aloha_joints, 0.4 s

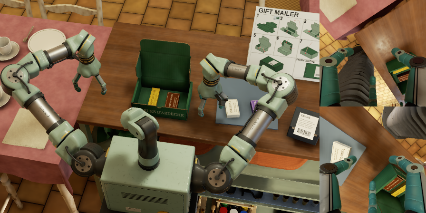R joints 118 34 -113 109 -97 91 125, 458 -151 104, 0 0 -100, -12 99 0, 86, tips 0 -51 147, 44 26 147, -44 26 147. L joints 137 54 -126 108 -97 104 12, 435 319 174, 0 -1 -100, 100 0 0, 99, tips 0 58 147, 50 -29 147, -50 -29 147. Torso joints 292. Base. Camera -684 -191 1555, 60 13 -79, 18 -98 -3
[2.388, 0.941, -2.197, 1.887, -1.691, 1.815, 0.216, 0.70, 0.000, 0.058, 0.147, 0.050, -0.029, 0.147, -0.050, -0.029, 0.147, 2.062, 0.588, -1.978, 1.911, -1.694, 1.586, 2.183, 0.61, 0.000, -0.051, 0.147, 0.044, 0.026, 0.147, -0.044, 0.026, 0.147, 0.292, 0.000, 0.000, 0.000]

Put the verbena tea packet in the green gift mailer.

[2.388, 0.940, -2.197, 1.886, -1.691, 1.815, 0.216, 0.70, 0.000, 0.058, 0.147, 0.050, -0.029, 0.147, -0.050, -0.028, 0.147, 2.019, 0.681, -2.091, 1.682, -1.710, 1.571, 1.777, 0.61, 0.000, -0.051, 0.147, 0.044, 0.026, 0.147, -0.045, 0.026, 0.147, 0.292, 0.000, 0.000, 0.000]
